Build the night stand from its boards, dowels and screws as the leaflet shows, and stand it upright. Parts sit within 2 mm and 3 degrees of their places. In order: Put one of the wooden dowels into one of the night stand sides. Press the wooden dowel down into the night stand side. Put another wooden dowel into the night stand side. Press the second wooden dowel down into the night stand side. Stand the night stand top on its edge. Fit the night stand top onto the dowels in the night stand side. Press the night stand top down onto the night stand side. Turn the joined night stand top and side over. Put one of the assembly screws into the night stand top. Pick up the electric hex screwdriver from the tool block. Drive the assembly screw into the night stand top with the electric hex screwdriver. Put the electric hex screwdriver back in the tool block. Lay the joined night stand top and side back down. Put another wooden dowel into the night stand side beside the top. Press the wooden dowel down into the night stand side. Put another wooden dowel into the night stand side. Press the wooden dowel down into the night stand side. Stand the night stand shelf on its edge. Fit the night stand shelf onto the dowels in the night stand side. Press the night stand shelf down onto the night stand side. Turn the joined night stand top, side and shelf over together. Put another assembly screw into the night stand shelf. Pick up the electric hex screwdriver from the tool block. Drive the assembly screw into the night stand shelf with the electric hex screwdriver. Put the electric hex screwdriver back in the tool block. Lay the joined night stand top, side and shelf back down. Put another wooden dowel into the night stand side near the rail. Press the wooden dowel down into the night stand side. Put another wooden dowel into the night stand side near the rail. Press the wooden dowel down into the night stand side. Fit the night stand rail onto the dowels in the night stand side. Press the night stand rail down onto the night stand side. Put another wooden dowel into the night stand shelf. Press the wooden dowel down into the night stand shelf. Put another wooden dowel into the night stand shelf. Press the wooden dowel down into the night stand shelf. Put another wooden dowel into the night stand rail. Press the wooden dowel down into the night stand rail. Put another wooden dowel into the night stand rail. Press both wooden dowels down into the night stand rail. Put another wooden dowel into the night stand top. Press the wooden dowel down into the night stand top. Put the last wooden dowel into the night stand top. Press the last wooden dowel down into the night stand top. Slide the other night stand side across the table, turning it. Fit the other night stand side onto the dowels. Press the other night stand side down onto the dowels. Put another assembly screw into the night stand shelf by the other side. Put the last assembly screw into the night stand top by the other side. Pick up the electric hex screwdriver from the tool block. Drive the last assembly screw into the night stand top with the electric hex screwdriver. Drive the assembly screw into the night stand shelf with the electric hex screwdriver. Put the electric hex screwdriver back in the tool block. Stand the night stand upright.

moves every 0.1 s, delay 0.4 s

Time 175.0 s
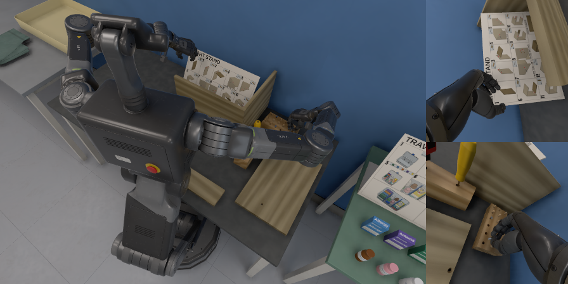C556 R597741431500600500433500574001t517540624i524556625m506556625r490542560l478540554e577668354 L464697511493586550400491503035t515478624i521429626m504429625r487428622l472426609e373633462

hold
Ri499498499
hold
hold
hold
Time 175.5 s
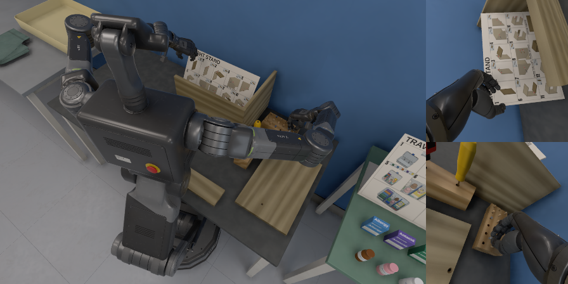C556 R597741431500600500433500574000t516540623i524556625m506555625r490542560l478540554e577668354 L464697510493586550400491503035t515478624i521429626m504429625r487428622l472426609e373633462

hold
R499490499
R499480499
R499468499
R496461498499499499500
R488454494495494497500
